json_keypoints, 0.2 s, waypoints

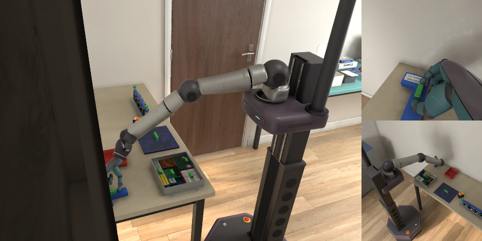R 751 17 888, -8 57 -82, 99 14 0, 23, tips 15 21 124, 15 73 125, 6 43 74, -10 40 66, -21 39 59. Base. Camera 763 1017 1801, -25 -83 -50, -96 27 3
{"arm": {"points": [760.7, -51.1, 986.1, 729.8, 13.9, 887.7, 771.9, 20.0, 887.7], "thumb": [14.6, 20.7, 123.9], "index": [15.3, 73.1, 125.2], "middle": [6.3, 43.4, 74.3], "ring": [-9.7, 40.0, 66.1], "little": [-21.0, 38.8, 59.3]}, "base": [0.0, 0.0, 0.000]}

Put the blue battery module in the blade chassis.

{"arm": {"points": [760.5, -51.3, 986.0, 736.2, 14.7, 887.6, 765.1, 18.8, 887.6], "thumb": [14.6, 31.7, 123.9], "index": [15.3, 62.1, 125.2], "middle": [6.3, 43.5, 74.5], "ring": [-9.8, 40.1, 66.2], "little": [-21.0, 38.8, 58.4]}}
